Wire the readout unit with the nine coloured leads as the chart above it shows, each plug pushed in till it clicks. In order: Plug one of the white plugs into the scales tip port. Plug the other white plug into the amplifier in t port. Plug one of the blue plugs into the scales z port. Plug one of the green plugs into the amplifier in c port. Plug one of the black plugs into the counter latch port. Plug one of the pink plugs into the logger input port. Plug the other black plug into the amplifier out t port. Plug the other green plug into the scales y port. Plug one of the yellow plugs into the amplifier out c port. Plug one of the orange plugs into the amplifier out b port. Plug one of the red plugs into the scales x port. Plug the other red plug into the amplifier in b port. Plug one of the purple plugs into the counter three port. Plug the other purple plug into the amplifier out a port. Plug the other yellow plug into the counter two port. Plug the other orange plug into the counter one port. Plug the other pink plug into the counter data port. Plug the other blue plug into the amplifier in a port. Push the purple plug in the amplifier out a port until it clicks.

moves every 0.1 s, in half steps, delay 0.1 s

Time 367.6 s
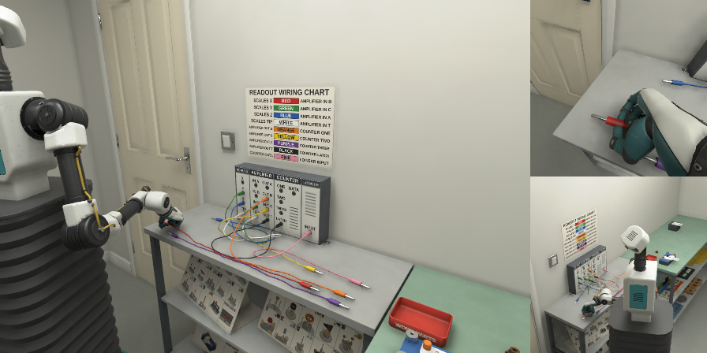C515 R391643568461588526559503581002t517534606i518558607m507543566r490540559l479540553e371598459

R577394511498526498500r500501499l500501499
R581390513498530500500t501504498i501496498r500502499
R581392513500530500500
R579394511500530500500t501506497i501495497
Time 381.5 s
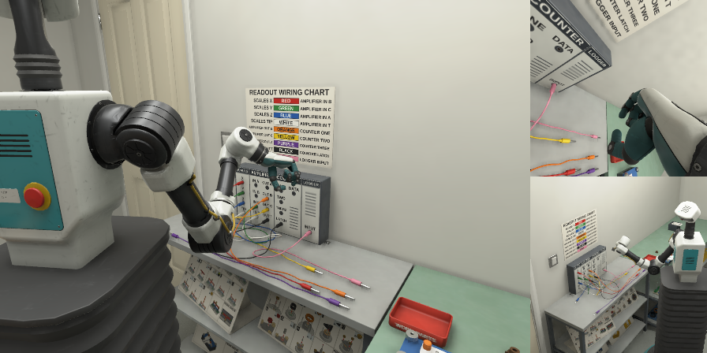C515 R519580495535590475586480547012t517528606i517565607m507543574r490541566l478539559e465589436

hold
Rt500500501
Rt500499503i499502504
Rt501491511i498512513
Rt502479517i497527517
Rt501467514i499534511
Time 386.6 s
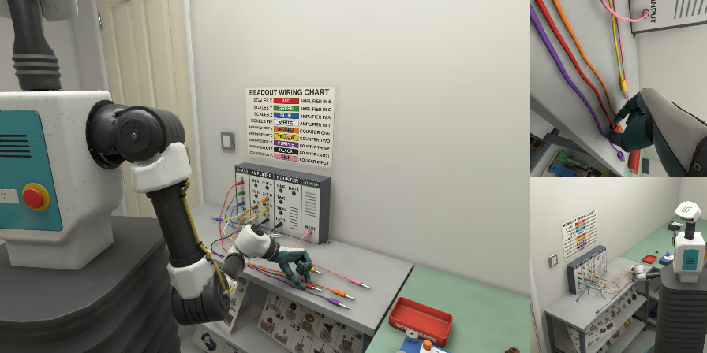C515 R529645463554573459562499579008t514530625i516561626m507543574r490540566l479539560e468600388

Rt502507500i501494500
Rt501508500
Rt501509499i501493499
Rt501508498i501493498
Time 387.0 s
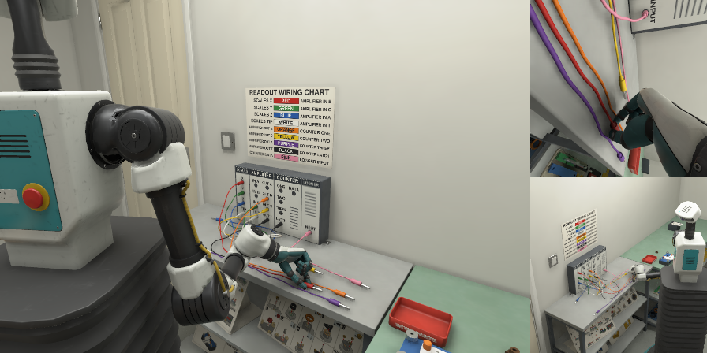C515 R529645463555573459562498579003t514533626i516559626m507543574r490540566l479539560e468600387

Rt502514495i502487495m500500497r500500497l500500498
Rt503520492i504481492l501500497
Rm500500497r500500497
Ri503480492m500500497r500500497l501501497
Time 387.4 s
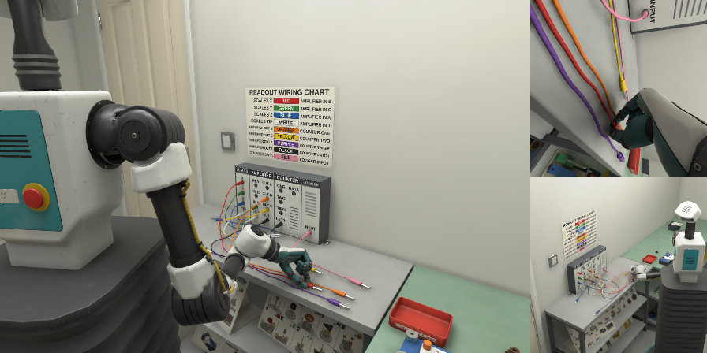C515 R529644463555573459562498579000t514536625i517559626m507544572r490540563l479539557e468600387

Rm500500497r500500497
Rt503518494m500500497r500500497l500500498
Rm500500497r500500497l500500498
hold
R498494500m500500497r500501497l500501498
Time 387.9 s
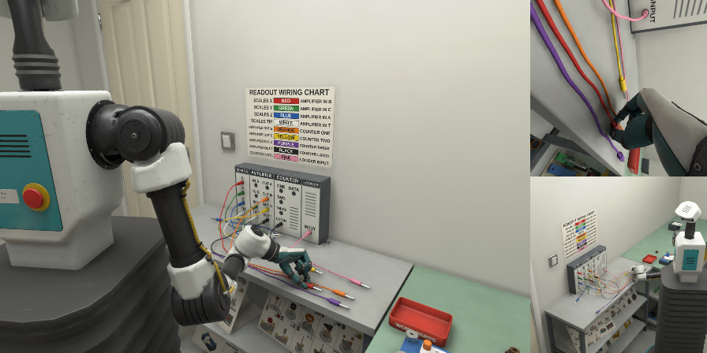C515 R529645463555573459562498579001t514535625i516558626m507544568r490540560l479540554e468600387

R496482502
R493462512500496500500t502518494i503481493m500500497l500501498
R490442525500490500500t502513496i503486495r500501499
R483424543500482500500t501509498i502490497m500501498l500501499
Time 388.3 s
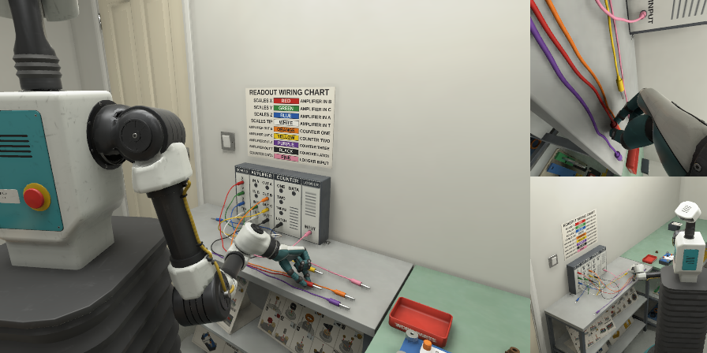C515 R529642464555573459561498579001t514535625i516558626m507544565r490541557l478541552e468600387

R476410562500476500500i502489497r499502499
R471398572500474500500
R471394576498472500500t502511497
R469394578498470500500
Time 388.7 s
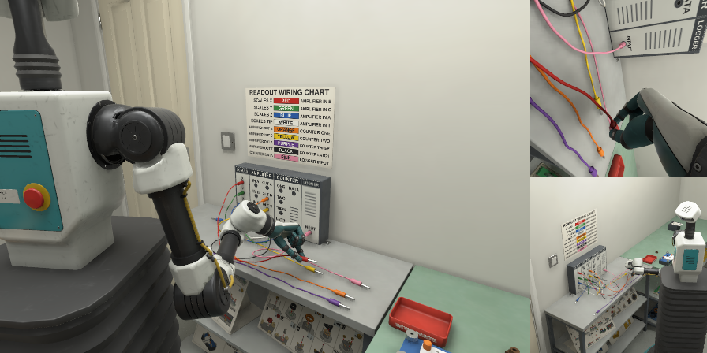C515 R525625475560573468549498587002t514534625i516558626m507545563r490543556l478542551e467601393

R467398580500468500500
R459414583500464500500
R450432589500460498500m500500501
R436454594500454500500t502513496i502488496
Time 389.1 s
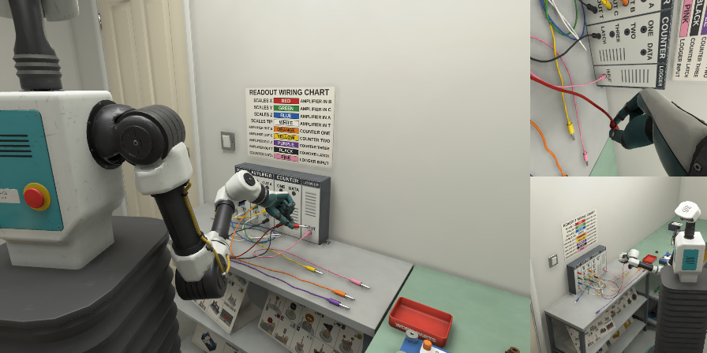C515 R518606492566573482528499596002t514534625i516558626m507545563r490543556l478542551e463600408

R426474599500450500500t502515495i502486495m499500500
R422484601500448500500t502516495i502484494m500500499
R420488603500446500500t502518494i502482493
R420490601500444500500t502519493i503480492
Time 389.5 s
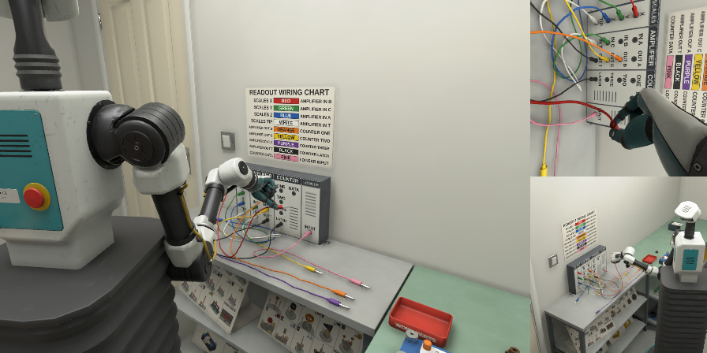C515 R505599512569573504495500600002t514535625i516558626m506545563r490543556l478542551e453598421

R420490603500444500500t503520493
R420490603500444502500
R422490601500446502500
R430500597502448502500
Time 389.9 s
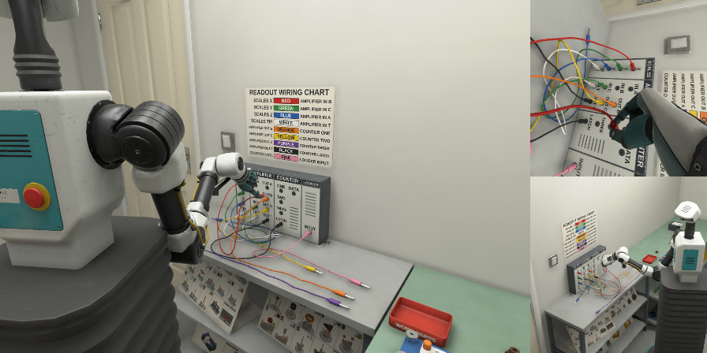C515 R489597535562573529458501591001t514535625i516558626m507545563r490543556l478542551e447593433

R442514590500450502500
R463538573500454502500
R486558555500462500500
R506564538500474500500
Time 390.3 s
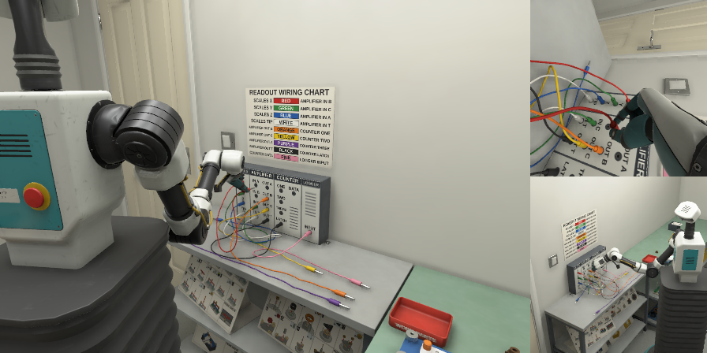C515 R476600554549573548430500571001t514535625i516558626m507545563r490543556l478542551e449586444

R516552527500484502500
R515530515500492502500
hold
Rt502518493i503481492
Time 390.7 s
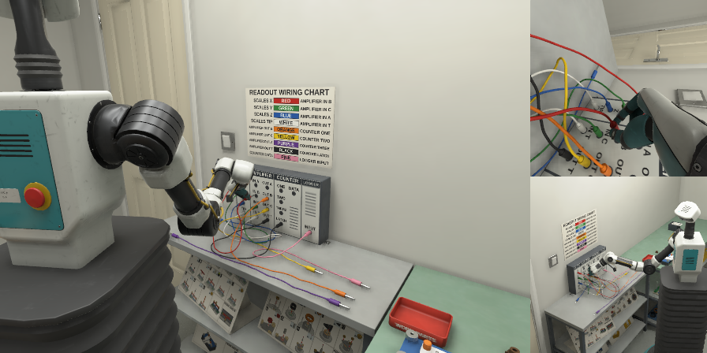C515 R478611561541573554421500561001t514535625i516558626m507545563r490543556l478542551e456583447

R498498496t502513496i503486495
Rt501510497i502490496
Ri502491497
Ri501490497m500500501
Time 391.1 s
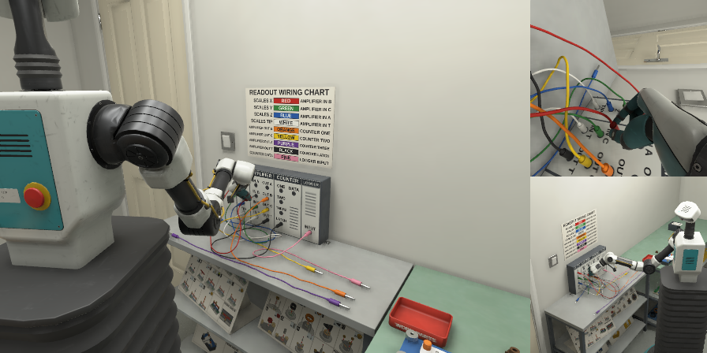C515 R478611561541573554420500561002t514534625i516557626m507545563r490543556l478542551e456583447

hold
R496496496
hold
hold
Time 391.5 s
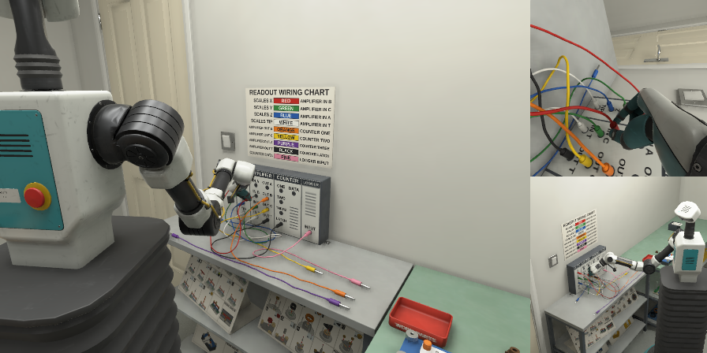C515 R478611561541573554421500561002t514534625i516558626m507545563r490543556l478542551e456583447

hold
R502498506500502500500
R505498512500506500500
R507496514
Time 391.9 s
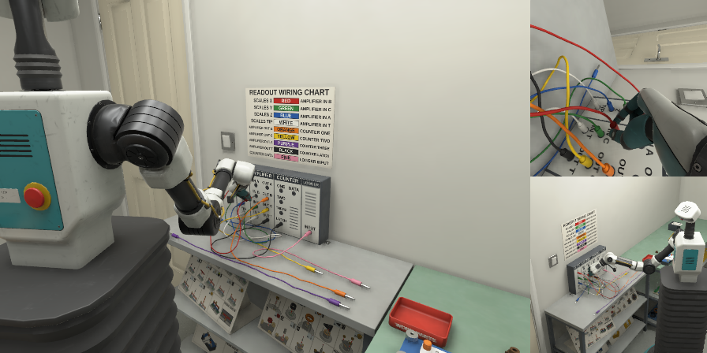C515 R479611561542573554421500561002t514534625i516558626m507545564r490543556l478542551e456583447

R507496510
R504496506500502500500
hold
hold
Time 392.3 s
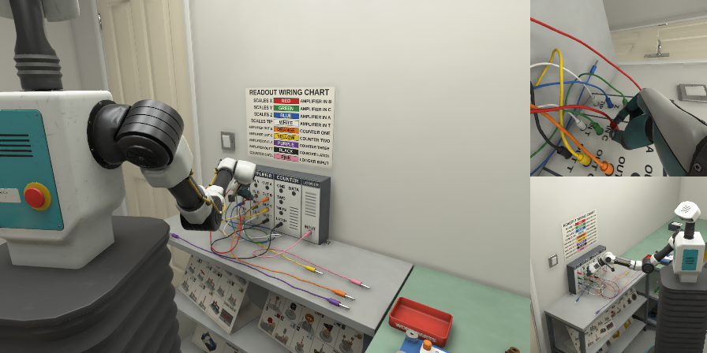C515 R480611564543574552423500563002t514534625i516558626m507545564r490543556l478542551e456581450

hold
R498496498
hold
Rt502513496i503486495r500500501
R500496502t502515495i503484494
R502496504m500500499r500501500
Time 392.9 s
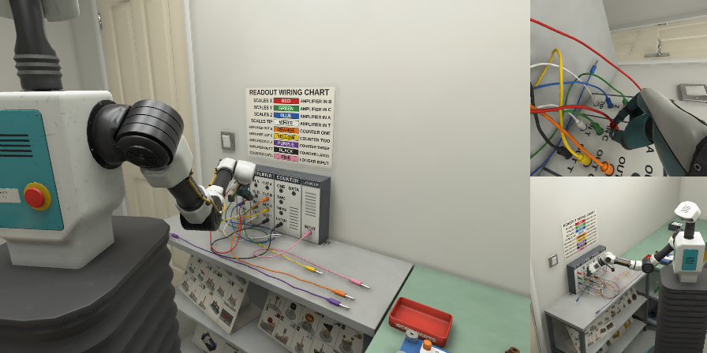C515 R480611564543574552423500563002t514534625i517558626m507545564r490543556l478542551e456580450

R504496506
R507496508r500500499
R509494509
R509494511t501518494i502483493
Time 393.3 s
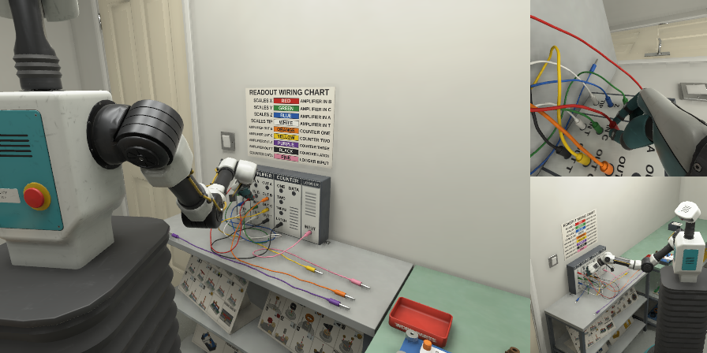C515 R481611565543574552423500563002t515534625i517557626m507545563r490543556l478542551e457579451

R511494511t501522492i503480491
R511496511t502524491i504477490
R511492511t502527489i505475488
R515494513t502530488i505473487
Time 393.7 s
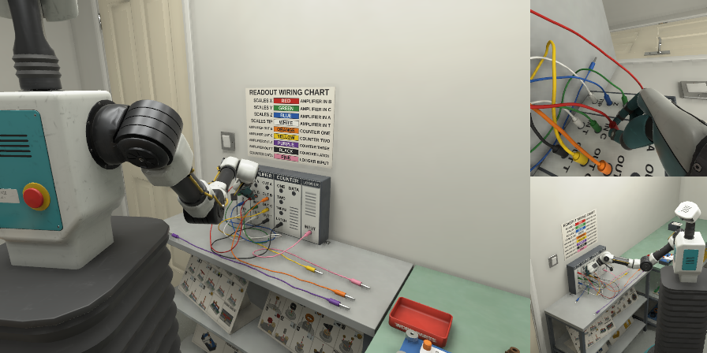C515 R482611567542574552423500563002t516534625i516556626m507545563r490543556l478542551e458577453

R519494519t501531487i505472486
R522494523502500498500
Rt502531486
hold
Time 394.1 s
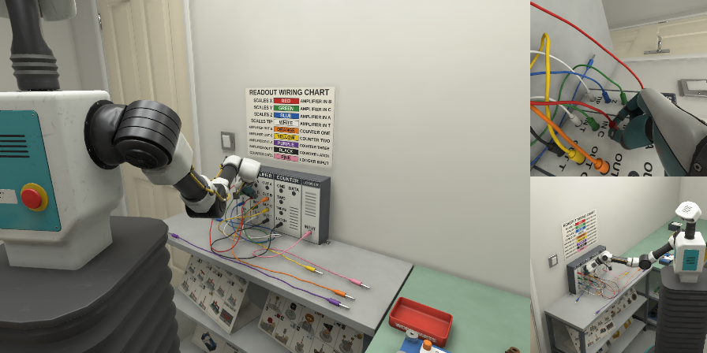C515 R484611569542574552422500563001t517534625i517556625m507545563r490543556l478542551e459574455

R508496507
R508496507
hold
R502496502
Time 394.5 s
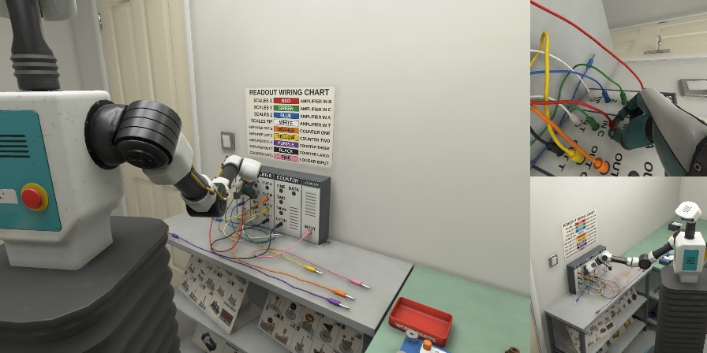C515 R484611569542574552422500563001t517535625i517556626m507545563r490543556l478542551e460573456

R496496496
R496496496
R496496496
hold
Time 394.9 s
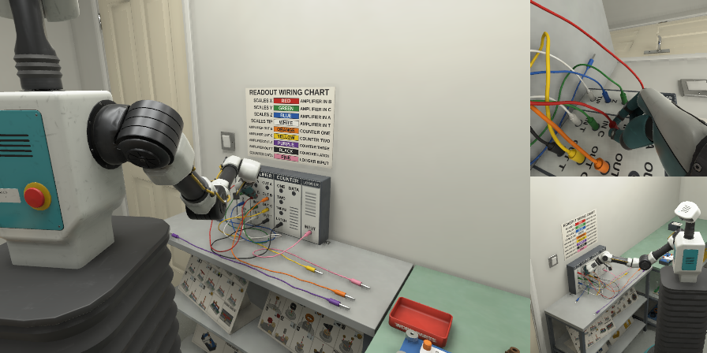C515 R484611569542574552422500563001t516535625i516556626m507545563r490543556l478542551e459575455

Rt503529488i505473487
Rt502521492i503481492
Rt501516495i502486495
hold
R496494496
hold
Rt502517494i503484494
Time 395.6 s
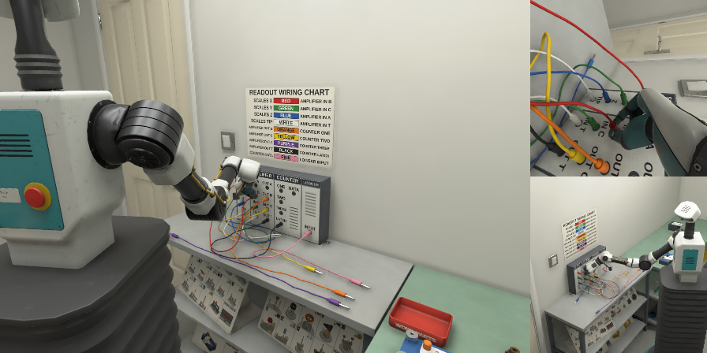C515 R484611568543574552422500563002t515534625i516557626m507545563r490543556l478542551e459575454

hold
Rt502519494i503483493
Rt502522492i503480491
Rt503522492
R496494496t501510497i501491497
Rt500499500i500501500
R496492494t500497500i500503500
Rt500496500i500505500
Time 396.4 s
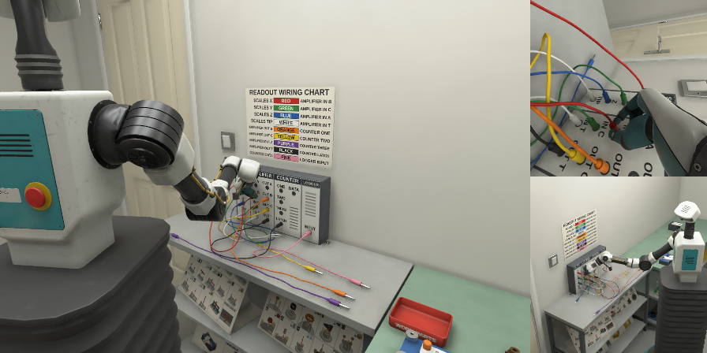C515 R484611568543574552422500563004t515533625i516558626m507545563r490543556l478542551e459576454

R493486492t500493499i499509499m500500502r500499502l500499501
R491478489t500496500i499507500m500499507r500498506l500500503
R483460479i499503500m500500506r500499505l500499504
R476444469t500501500m500497505l501497504
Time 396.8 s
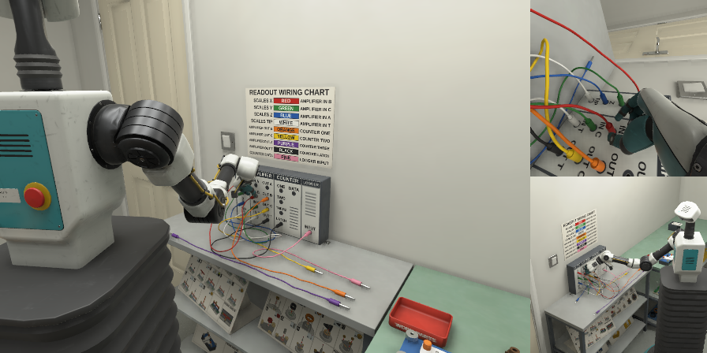C515 R482608567543574552422500563013t515527625i515566625m507544567r490541560l478541553e458577453

R475430452500504500500i500499500m499498504r500500502l501498505
R478426433500508500500m499499504r500500502
R496440414500518498500r500500502
R522464398500528498500r500500502l500500502
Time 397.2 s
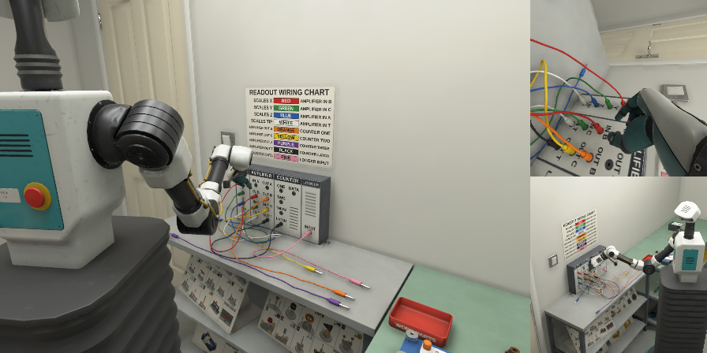C515 R478595556545573551425500566011t515528625i515566626m506542572r490541563l478539558e454582448

R543488387500536498500m500501501r500500502
R555500382500542498500m500501501
R560506380500544498500m500501501r500499501
R562506378500546498500m500501501r500499501
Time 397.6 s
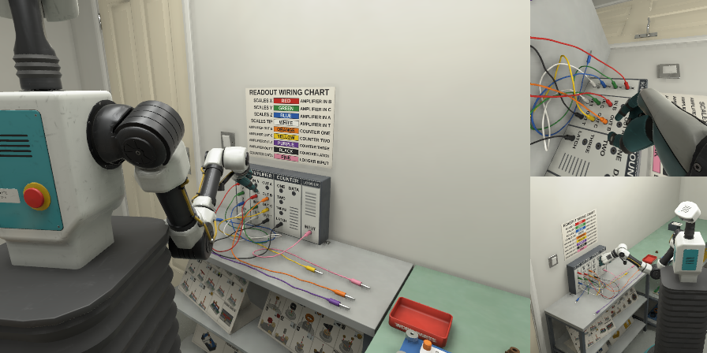C515 R488593533557573539444500583012t515528625i515566626m506543573r490541565l478539560e453592434

R562508378500546496500
R562508380500546496500
R567508381500546496500
R570506381500546496500
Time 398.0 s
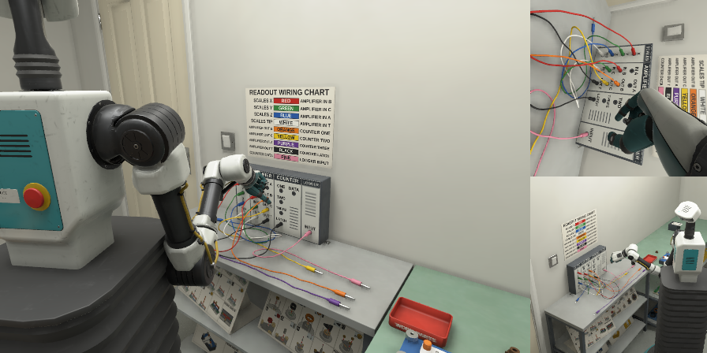C515 R501595509567572520471500596012t515528625i515566626m506544574r490540566l478539560e456599416

R571508385500546496500
R573510385500546498500
R573508387500546498500
R575508385500548496500
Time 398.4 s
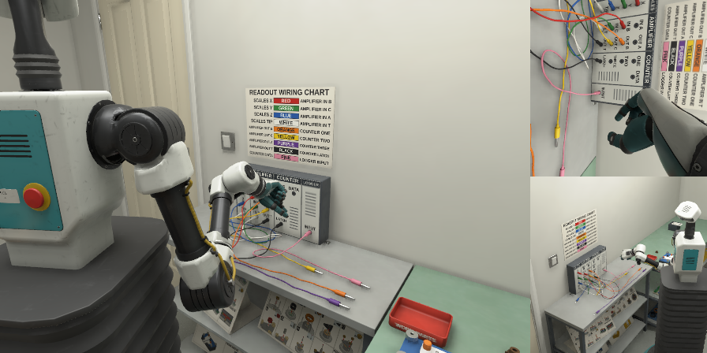C515 R516597485571571499502499600012t515528625i515566626m506544574r490540566l478539560e469600397

R569512393500544496500
R566520402500542498500
R557536416500534500500
R546552433500528500500
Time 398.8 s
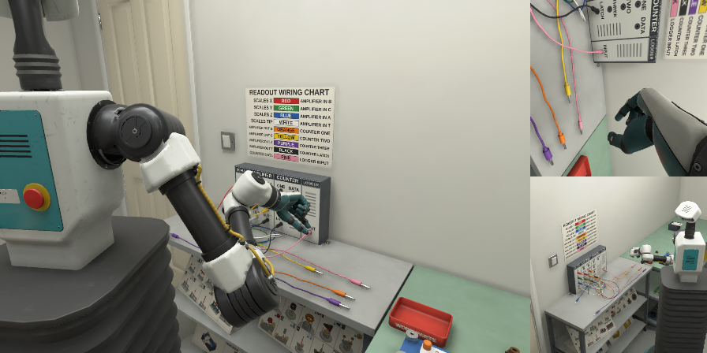C515 R530600463568570478532499595012t515528625i515566626m506544574r490540566l478539560e491589376

R537568450500522502500
R531574458500518502500
R530578462502516502500
R528580462502514502500
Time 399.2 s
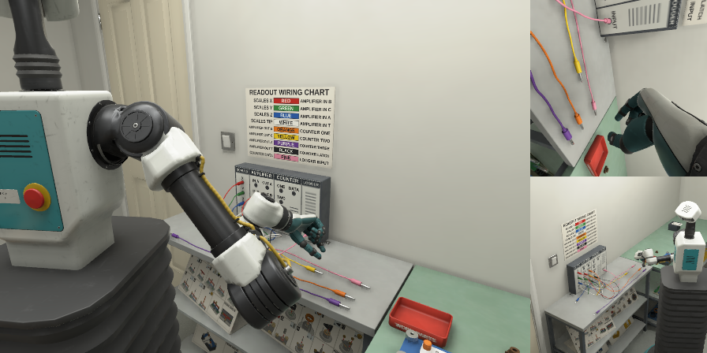C515 R538614451563571469545499589012t515528625i515566626m506544574r490540566l478539560e499580366

R528580462502514502500
R528578462500514502500
R520556473500510502500
R509526489
